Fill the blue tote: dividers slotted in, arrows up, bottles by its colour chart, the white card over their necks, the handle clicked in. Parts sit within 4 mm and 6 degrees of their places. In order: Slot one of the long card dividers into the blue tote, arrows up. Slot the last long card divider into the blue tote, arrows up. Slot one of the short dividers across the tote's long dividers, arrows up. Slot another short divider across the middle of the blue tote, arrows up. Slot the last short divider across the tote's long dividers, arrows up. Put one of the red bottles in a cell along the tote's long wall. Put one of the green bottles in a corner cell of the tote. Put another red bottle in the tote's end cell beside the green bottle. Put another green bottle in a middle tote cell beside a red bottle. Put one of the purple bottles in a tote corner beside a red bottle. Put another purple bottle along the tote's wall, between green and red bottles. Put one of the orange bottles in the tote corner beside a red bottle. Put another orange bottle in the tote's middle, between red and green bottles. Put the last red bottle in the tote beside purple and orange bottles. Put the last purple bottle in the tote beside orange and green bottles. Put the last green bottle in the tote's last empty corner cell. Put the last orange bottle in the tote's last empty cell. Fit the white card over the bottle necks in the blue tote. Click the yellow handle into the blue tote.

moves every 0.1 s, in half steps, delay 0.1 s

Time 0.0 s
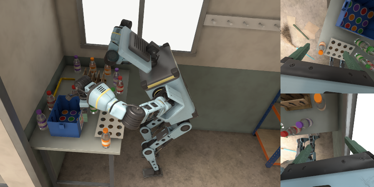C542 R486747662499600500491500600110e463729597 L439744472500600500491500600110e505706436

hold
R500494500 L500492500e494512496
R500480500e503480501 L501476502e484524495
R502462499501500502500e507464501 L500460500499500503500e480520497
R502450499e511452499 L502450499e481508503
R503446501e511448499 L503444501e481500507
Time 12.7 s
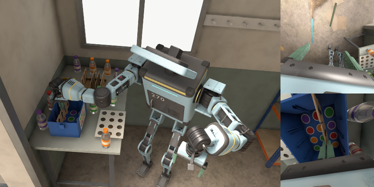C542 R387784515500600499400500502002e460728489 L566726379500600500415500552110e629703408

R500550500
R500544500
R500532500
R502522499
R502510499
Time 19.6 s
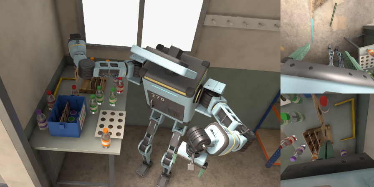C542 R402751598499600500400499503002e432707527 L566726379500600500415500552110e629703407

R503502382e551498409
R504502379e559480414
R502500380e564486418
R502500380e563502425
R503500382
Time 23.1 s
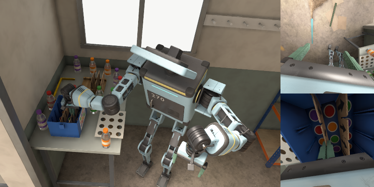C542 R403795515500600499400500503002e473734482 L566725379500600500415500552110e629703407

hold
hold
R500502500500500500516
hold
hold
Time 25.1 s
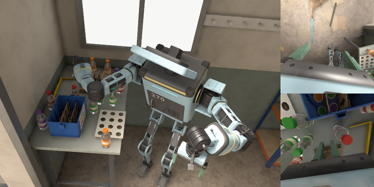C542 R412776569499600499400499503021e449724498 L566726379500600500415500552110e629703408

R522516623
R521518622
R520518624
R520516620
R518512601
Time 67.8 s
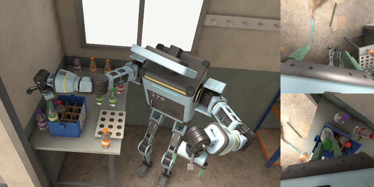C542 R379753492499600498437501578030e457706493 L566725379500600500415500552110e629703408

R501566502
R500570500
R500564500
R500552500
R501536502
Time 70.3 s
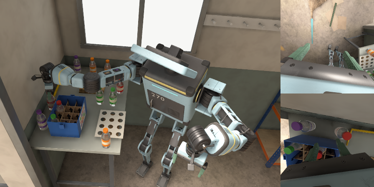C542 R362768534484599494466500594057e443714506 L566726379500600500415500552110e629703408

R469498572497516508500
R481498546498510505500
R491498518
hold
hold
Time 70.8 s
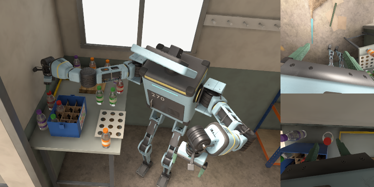C542 R356768548479598494476501597057e436713517 L566726379500600500415500552110e629703408

hold
R500522500500500500494
R500542500
R500550500500500500493
R502544499
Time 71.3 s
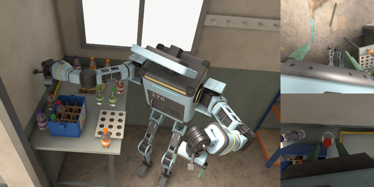C542 R356775548479598494476501597044e436717517 L566726379500600500415500552110e629703408

R502526499
R500506500500500500492
hold
R500500500500500500492
hold
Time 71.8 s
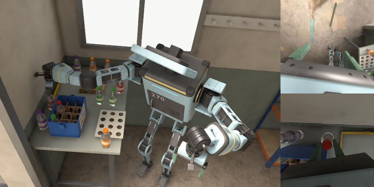C542 R356778548479598494476501597030e436719517 L566725379500600500415500552110e629703408

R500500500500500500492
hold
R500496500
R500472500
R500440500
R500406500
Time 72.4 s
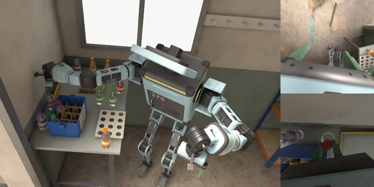C542 R355774548479598494476501597030e436715517 L566726379500600500415500552110e629703408

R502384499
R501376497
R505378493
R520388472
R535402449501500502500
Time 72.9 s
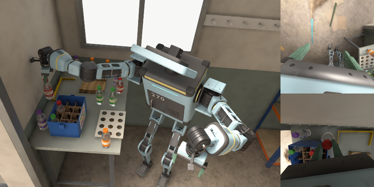C542 R356746548480598494476501597030e437702518 L566725379500600500415500552110e629703408

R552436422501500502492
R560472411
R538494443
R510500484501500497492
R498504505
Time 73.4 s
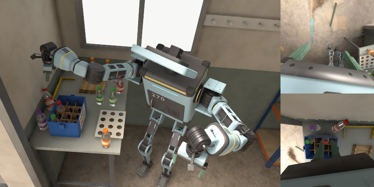C542 R368731530478597494476500597022e449695503 L566726379500600500415500552110e629703408

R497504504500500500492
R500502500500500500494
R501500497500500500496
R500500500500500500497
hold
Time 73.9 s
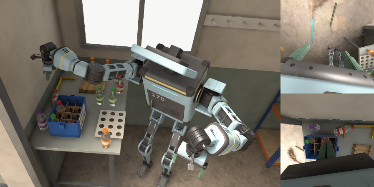C542 R368731530479598494476500597002e449695503 L566726379500600500415500552110e629703408

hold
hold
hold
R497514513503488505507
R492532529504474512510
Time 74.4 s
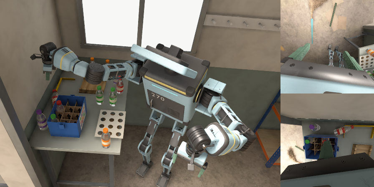C542 R368732532478597495473499596003e449696503 L566726379500600500415500552110e629703408

R489548544505462518500
R487556554506454521506
R485562559510448524500
R484564557511446526507
R486564556508446525500
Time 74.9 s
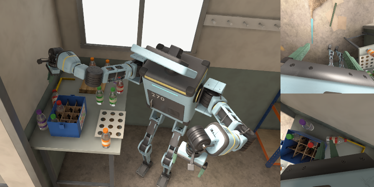C542 R364746544463592489440486579022e447701503 L566726379500600500415500552110e629703408

R487564558508446525506
R487562558510446524500
R487564558510446524507
R489564557508446525500
R489564557509446527507
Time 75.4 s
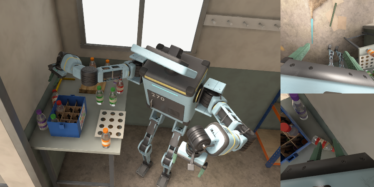C542 R361766562451583472415460534036e436710517 L566726379500600500415500552110e629703408

R488562556509446527500
R490564556508446525506e467556582
R492562555510446524500
R492564555510446524506
R491562554508448525500
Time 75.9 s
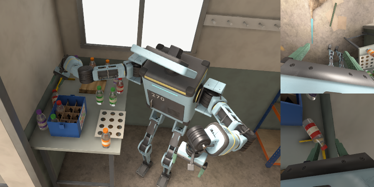C542 R358784577451574454422439486055e428725541 L566725379500600500415500552110e629703408

R494556550507452523503
R496544540506462517500
R497530529504476512500
R498516514504488507500
hold
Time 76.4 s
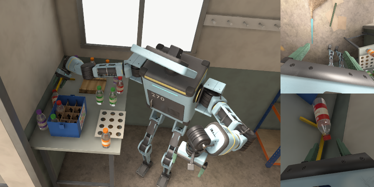C542 R356794587456569443440430462058e428733560 L566725379500600500415500552110e629703408

R502500499500500500500
hold
R499502498500500500497
R492512488
R486522478500500500494
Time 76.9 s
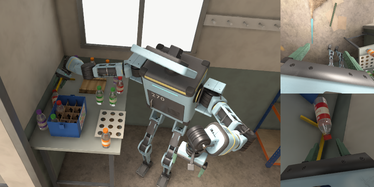C542 R356795586456569443440430461055e428734561 L566725379500600500415500552110e629703408

R483526475
R482526478501500502494
R486524480
R486522482
R493514490
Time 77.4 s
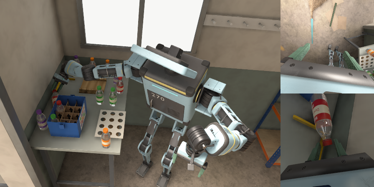C542 R351802579455569443441429461044e429738561 L566725379500600500415500552110e629703408

R499502498500500500460
R500498500500500500460
R500500500502500499470
hold
R500498500
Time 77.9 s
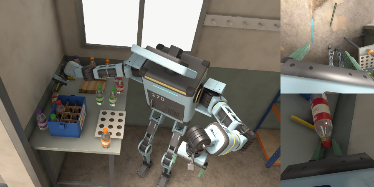C542 R351802579455569443441430461030e429738561 L566725379500600500415500552110e629703408

R500486496512500505500
R499468489526500511500
R500454482539504514500
R503444479547508517500
R505442475549510518500e532492363
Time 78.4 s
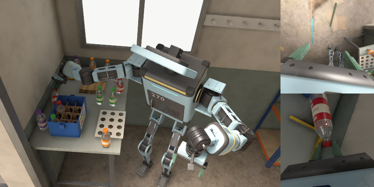C542 R352793576447577465446437444030e430732538 L566725379500600500415500552110e629703408

R511444472551514517500
R512448467551520517500
R515454463552522514500
R518462460555522510500
R519470459554524509500
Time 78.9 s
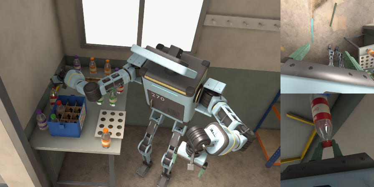C542 R355781568436576511442460429030e442735510 L566726379500600500415500552110e629703408

R519480459553524507500
R519484459554522504500e570544453
R518476460550520502500e558560477
R514458461546518502500
R508424476528512502500
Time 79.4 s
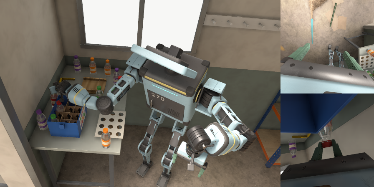C542 R360773556441553561427497432030e465750493 L566726379500600500415500552110e629703408

R503392492510504502500
R500376500
R500378500
R505380493500502500500
R512384478500506500500
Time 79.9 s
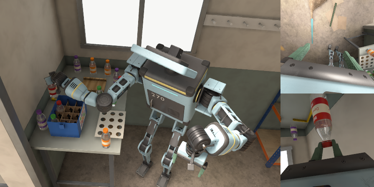C542 R361741554443551565425500434030e462734490 L566725379500600500415500552110e629703408

R527406451501512502500
R543430425501518502500
R552462404501522502500
R557484395501526502500
R558498392500526500500
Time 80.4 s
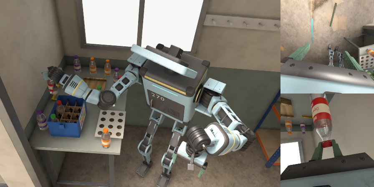C542 R373725534455551574415500448030e468729484 L566726379500600500415500552110e629703408

R559502391500526500500
R559504391500526500500
R559504391500526500500
R557504395500526500500e504466496
R554506403500524500500e496462500
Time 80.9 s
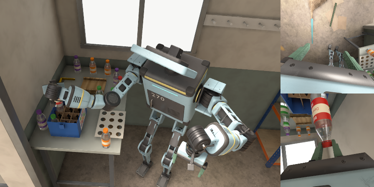C542 R387725507473551582405500468030e472727482 L566726379500600500415500552110e629703408

R539520431500516500500e493484504
R521534462500510500500e496504504
R508530485e499510503
Re500504500
hold
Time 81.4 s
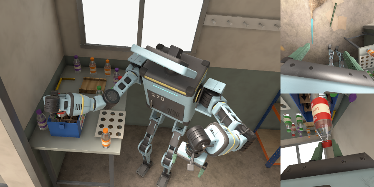C542 R394730494482551584402500479030e471723482 L566726379500600500415500552110e629703408

hold
R501524502502500499500
R499548503
R500562500
R500564500
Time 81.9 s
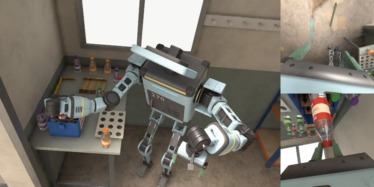C542 R394739494482551584402501479030e472728482 L566726379500600500415500552110e629703408

R502560499
R502552499
R500542500
R500536500
R500544500
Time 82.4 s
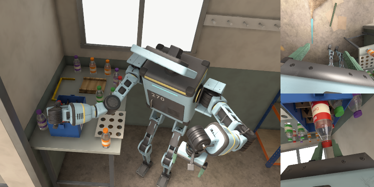C542 R394753494482551584402500479030e473735483 L566725379500600500415500552110e629703408

R502556499
R502566499
R500572500
R501566502
R500550500
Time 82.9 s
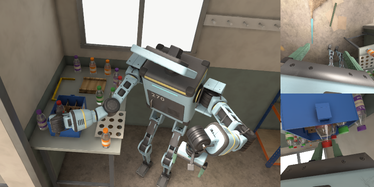C542 R394769494482551584402501479030e472742485 L566726379500600500415500552110e629703408

R500534500
R500520500
R502510499
hold
hold
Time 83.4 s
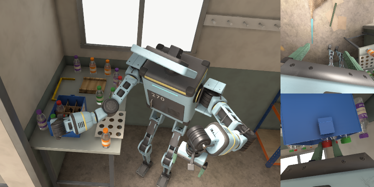C542 R394776494482550584402500479030e471745487 L566725379500600500415500552110e629703408

hold
R500500500500500500500
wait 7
R500498500500500500514
R500500500
hold
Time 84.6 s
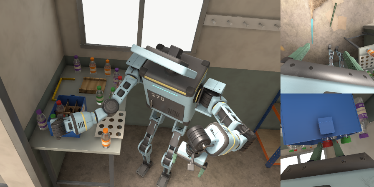C542 R394776494482550584402500479044e471745487 L566726379500600500415500552110e629703408

hold
hold
R501486502
R502464504498500501500
R511458517492506502503
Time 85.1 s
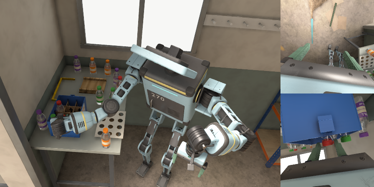C542 R394772494482551584402500479044e472744486 L566726379500600500415500552110e629703408

R527474540484512504500
R538486557478516505500
R546494569474520506500
R549498578470524506500
R554502585468526507503
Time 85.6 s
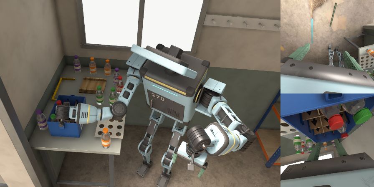C542 R405768510492568573400492496047e485745481 L566726379500600500415500552110e629703408

R558502592466528508500e525510496
R560502593463530507500e510510502
R559500594462530508500
R559500594462528508504
R560498595463528507500
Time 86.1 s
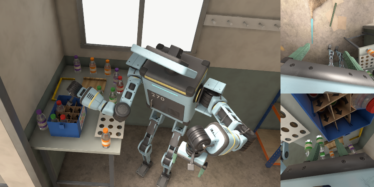C542 R421769536501589545404488526054e487745480 L566726379500600500415500552110e629703408

R559498594463530507500
R556498593463530507500
R555496591464528509503e412444525
R553496587466528508500e397422536
R545496571471524506500e403426547
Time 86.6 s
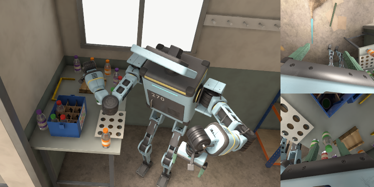C542 R436768561501599511416495554057e466732486 L566726379500600500415500552110e629703408

R532496555478516505500e422430546
R519498533487510502500e455448534
Re481476516
R501500502
hold
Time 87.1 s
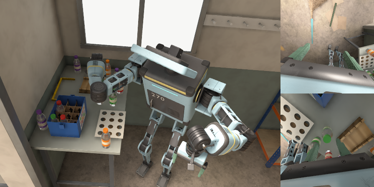C542 R442768569500600499421500561057e454721493 L566726379500600500415500552110e629703408

hold
hold
R500522500500500500494
R500542500
R500548500500500500492
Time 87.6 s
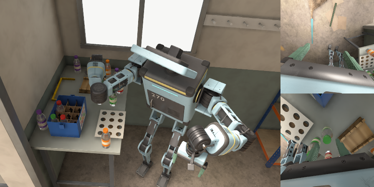C542 R441773569500600500421500561051e455724493 L566726379500600500415500552110e629703408

R500542500500500500493
R500526500
R500508500500500500492
hold
R500500500500500500492
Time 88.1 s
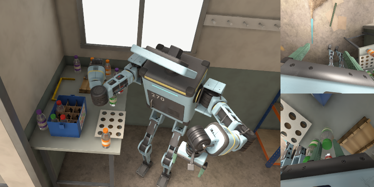C542 R441779569500600500421500561036e455727493 L566725379500600500415500552110e629703408

hold
R500500500498500501492
hold
R499496498500500500492
R499474498
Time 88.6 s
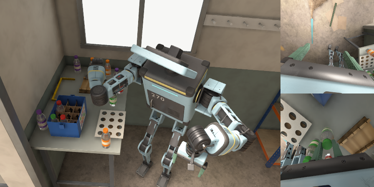C542 R441779569500600499421500561030e455727493 L566725379500600500415500552110e629703408

R500448500
R500420500
R498398501
R492390493501502502500e506416499
R485392483501506502500e522406491
